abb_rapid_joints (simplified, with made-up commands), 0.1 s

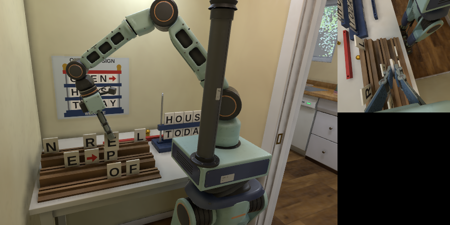R joints -53 35 14 95 -18 72 -16, 265 366 212, 1 -37 -93, -100 -1 0, 7. Torso joints 433. Base. Camera -571 482 572, 87 -39 -30, -39 -92 6
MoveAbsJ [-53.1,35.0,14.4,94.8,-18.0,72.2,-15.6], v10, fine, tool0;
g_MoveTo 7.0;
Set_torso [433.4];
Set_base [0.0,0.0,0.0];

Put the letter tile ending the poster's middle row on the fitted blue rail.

MoveAbsJ [-48.3,29.6,13.5,104.0,-18.8,68.1,-19.2], v400, fine, tool0;
g_MoveTo 0.2;
Set_base [-0.1,0.2,0.0];
